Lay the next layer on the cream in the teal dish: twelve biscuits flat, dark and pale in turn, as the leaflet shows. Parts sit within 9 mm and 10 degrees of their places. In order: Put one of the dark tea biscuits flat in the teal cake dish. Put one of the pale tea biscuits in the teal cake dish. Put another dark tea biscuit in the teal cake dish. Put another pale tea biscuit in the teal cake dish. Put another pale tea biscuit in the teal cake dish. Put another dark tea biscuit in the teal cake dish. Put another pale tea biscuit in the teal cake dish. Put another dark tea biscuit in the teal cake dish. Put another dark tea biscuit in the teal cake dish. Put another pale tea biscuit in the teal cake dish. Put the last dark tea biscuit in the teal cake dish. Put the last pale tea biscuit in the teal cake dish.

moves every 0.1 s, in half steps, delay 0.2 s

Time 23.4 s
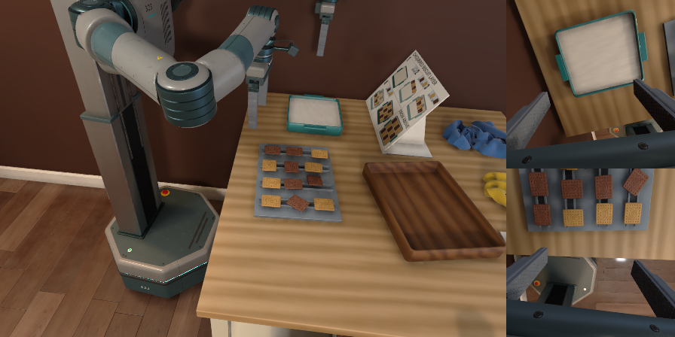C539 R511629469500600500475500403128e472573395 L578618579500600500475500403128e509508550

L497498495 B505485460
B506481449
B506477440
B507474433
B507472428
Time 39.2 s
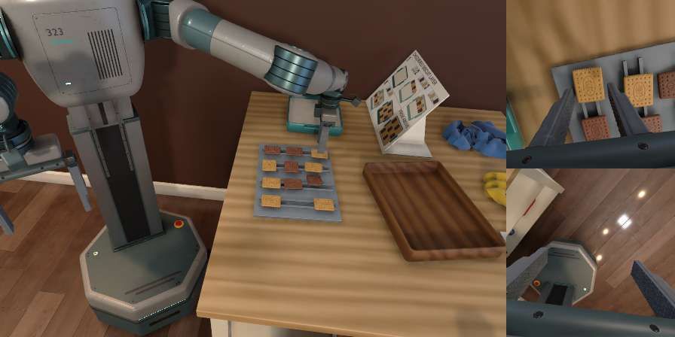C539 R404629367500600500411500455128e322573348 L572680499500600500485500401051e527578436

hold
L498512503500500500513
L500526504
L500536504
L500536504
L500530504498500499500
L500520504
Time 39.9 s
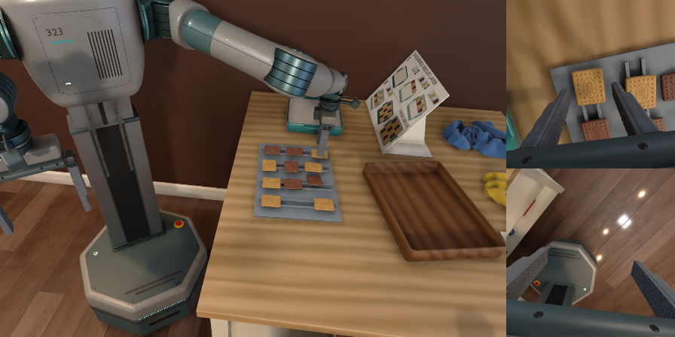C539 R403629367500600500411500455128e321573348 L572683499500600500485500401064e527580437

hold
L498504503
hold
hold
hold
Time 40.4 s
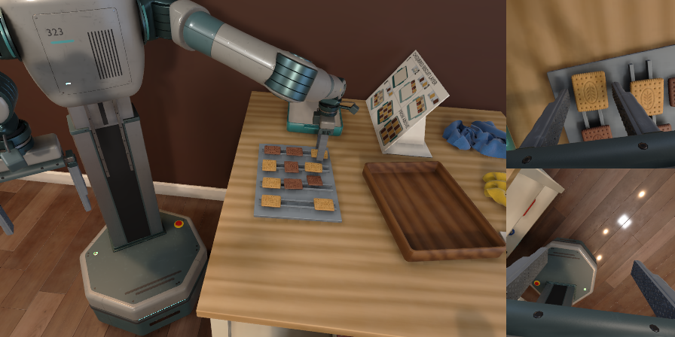C539 R404629367500600500411500455128e321573348 L573687499500600500485500401064e528583438

L497498501500500500480
hold
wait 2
L499496502
L499484502
L498470503
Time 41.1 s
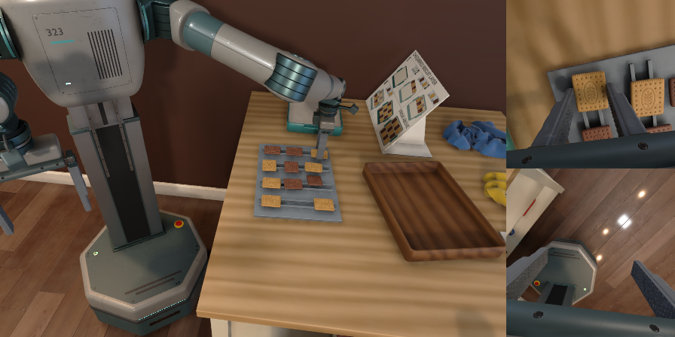C539 R404629367500600500411500455128e322573348 L572688499500600500485500401047e528583438

L502448513
L505432526503500499500
L517428557
L525434587504500500500
L535450614504500500500
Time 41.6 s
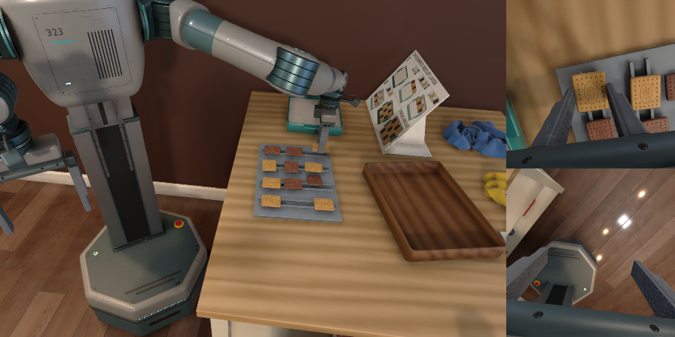C539 R404629367500600500411500455128e322573348 L573680501500600500485500401047e528579438

L538468628504500500500
L539482633
L540492636505500499500
L540494636
L540496636505500499500
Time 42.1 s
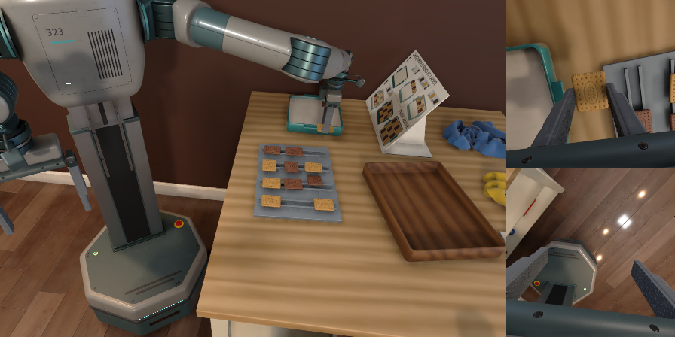C539 R404629367500600500411500455128e321573348 L580672523500600503485503401047e538577451

L542496637504498498500
L542496637505498496500
L541498638505498496500
L538498635507500497500e528526617
L536498624e520528610
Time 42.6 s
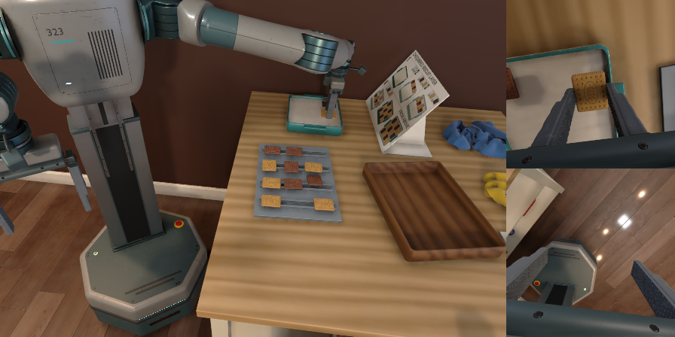C539 R404629367500600500411500455128e321573348 L589672549500600506485505401047e548581473

L533498608e513524599
L526500585504500498500e510514581
L519502562
L510500538
hold
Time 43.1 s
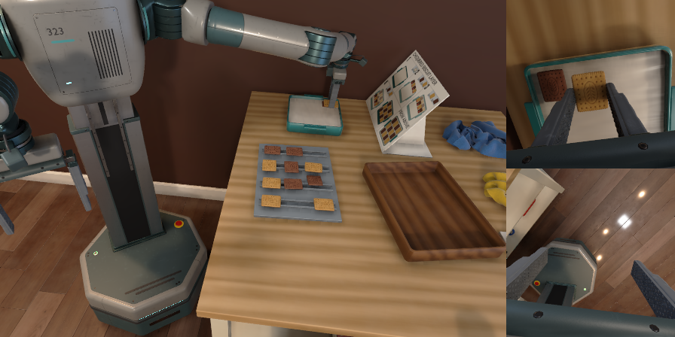C539 R404629367500600500411500455128e321573348 L596673571500600508485508401047e552585494

hold
hold
hold
L497510501
L497520501
L497534501
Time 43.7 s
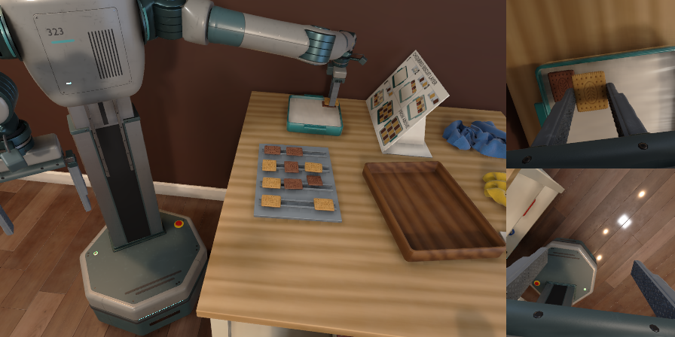C539 R404629367500600500411500455128e321573348 L597673574501600509486509401047e552585499

L497540501
L497540501
L497534501
L497524501
L497516501
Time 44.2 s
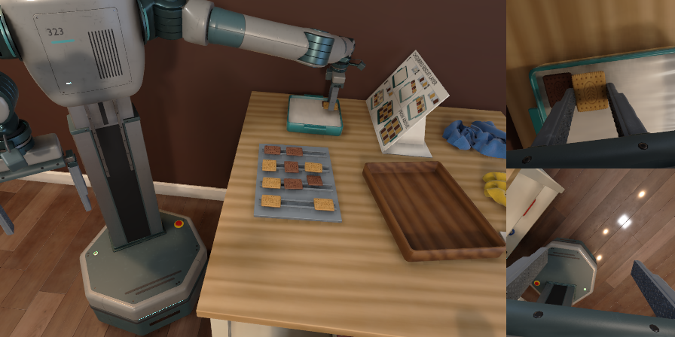C539 R404629367500600500411500455128e321573348 L597679574501600509486509401047e552588500

hold
hold
hold
hold
L499498502500500500510
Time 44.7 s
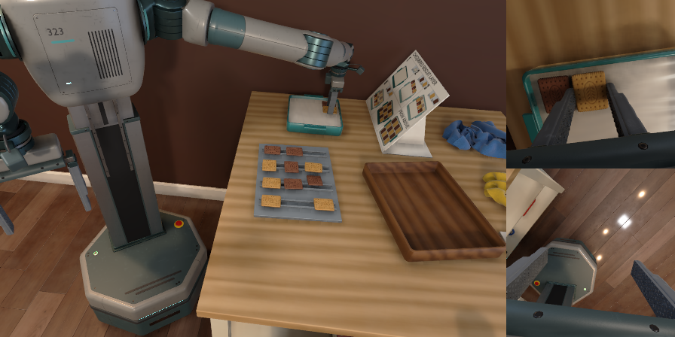C539 R404629367500600500411500455128e321573348 L597683574501600509486509401047e552590501

L499498502500500500504
L497496501
L497484501
L497468498498502499500
L491452480498512499500
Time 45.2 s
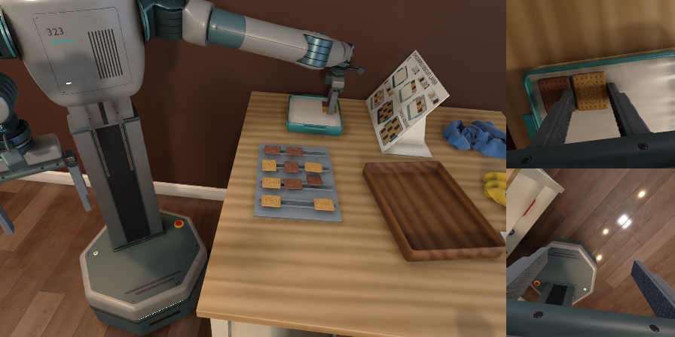C539 R404629367500600500411500455128e321573348 L597683574501600509486509401051e552590501

L484442456497522498500
L474446422494534499500
L466456393494544499500
L460472371492548498500e480474378
L458484363492550498500
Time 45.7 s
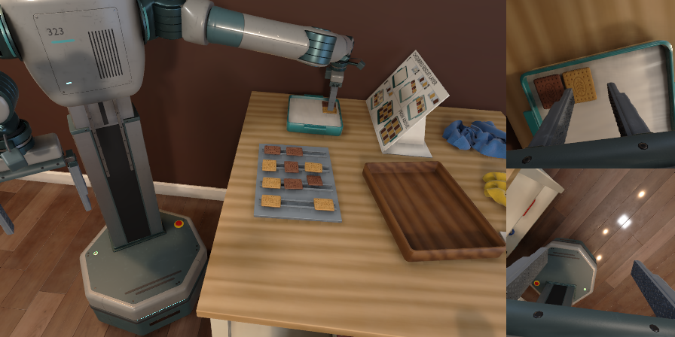C539 R404629367500600500411500455128e321573348 L595675567503600507474507404051e552585494

L455492361491550499500
L454496358493552500500
L454496358493552500500
L454496358491552499500
L452496357491552499500
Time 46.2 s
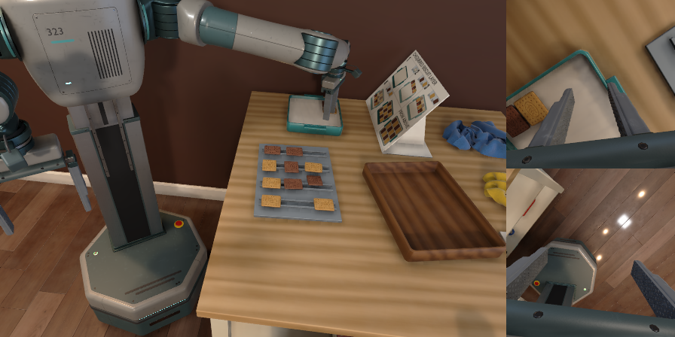C539 R404629367500600500411500455128e321573348 L587672541506600501444504417051e547580471

L452498357491550499500
L452498357491550499500
L454498358491550499500
L454496358491552499500
L451496359491552499500
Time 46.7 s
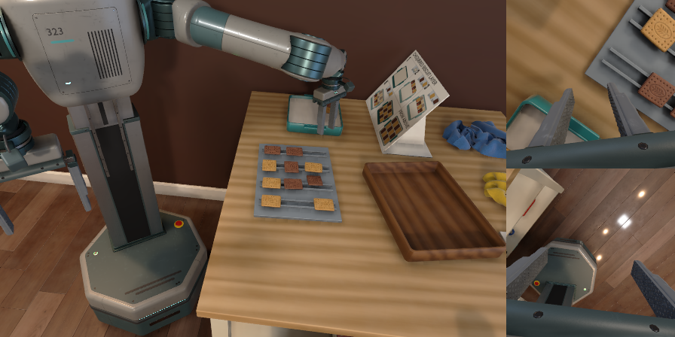C539 R404629367500600500411500455128e322573348 L578672513506600493419501441051e537576450

L451498359491552499500
L451498359491552499500
L451504359492552498500
L454510363492550498500
L457522377492546498500
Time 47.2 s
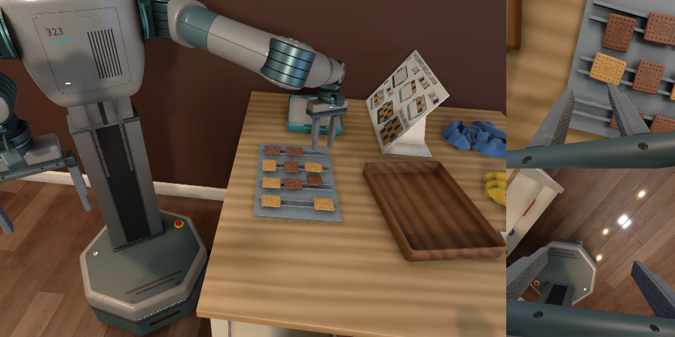C539 R403629367500600500411500455128e322573348 L570672485503599487404499472051e524572433

L464534397493540500500
L475540429496532500500
L483540457496524500500
L491528480
hold
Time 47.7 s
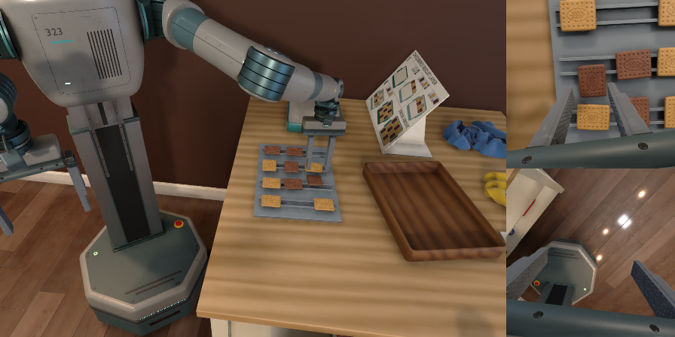C539 R403629367500600500411500455128e322573348 L563678464499598483400499500051e511574422

hold
hold
hold
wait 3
L501500503
hold
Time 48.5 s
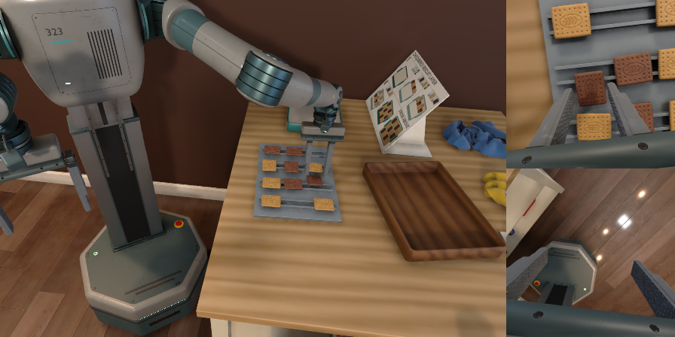C539 R403629367500600500411500455128e321573348 L562681463499598481400500505051e510576421

hold
L499498502
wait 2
L497510501498502499509
L497524501496502500500
L497534501494502499500
L497536501494502499500
